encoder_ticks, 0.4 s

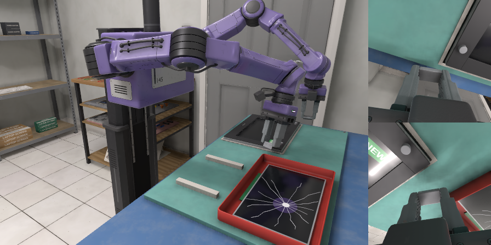R joints 101 -5 65 62 -38 -107 30, 520 17 61, -7 -27 -96, 92 -40 5, 33. L joints 131 28 11 85 -25 -62 -47, 557 367 61, -1 10 -99, -98 -20 -1, 33. Torso joints 714. Base. Camera 738 -745 400, -55 76 -35, 81 59 -1
3193,1996,2787,2758,1620,826,2388,33,3541,2362,2175,3014,1764,1338,1509,33,714,0,0,2048

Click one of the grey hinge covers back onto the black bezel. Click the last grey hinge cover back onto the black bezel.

3251,2044,2780,2946,1599,965,2645,0,3632,2322,2096,3161,1799,1407,1707,23,714,0,0,2048
